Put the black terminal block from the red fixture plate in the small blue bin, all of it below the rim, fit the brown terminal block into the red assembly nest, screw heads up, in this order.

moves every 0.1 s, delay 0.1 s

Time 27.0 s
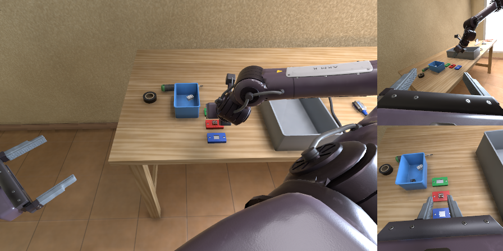C549 R529631377498574567600500503034e600548316 L429600310567507574570529434110e388582181

hold
hold
hold
hold
hold
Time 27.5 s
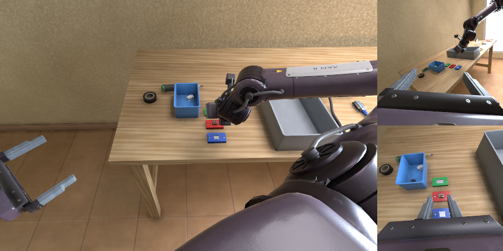C549 R529631377498574567600500503034e600548316 L429600310567507574570529434110e388582181

done
